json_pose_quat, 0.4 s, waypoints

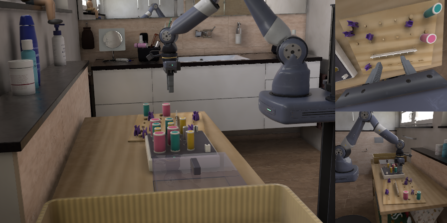R 523 -170 953, 0 0 -100, 0 -100 0, 54. Base. Camera 703 1532 1256, -9 -97 -23, -99 10 -3
{"arm": {"position": [0.523, -0.170, 0.953], "rotation": [0.001, -1.000, 0.002, 0.001], "gripper": 0.054}, "base": [0.000, 0.000, 0.000]}

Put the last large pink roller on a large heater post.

{"arm": {"position": [0.526, -0.312, 0.936], "rotation": [-0.002, -1.000, 0.002, 0.000]}}
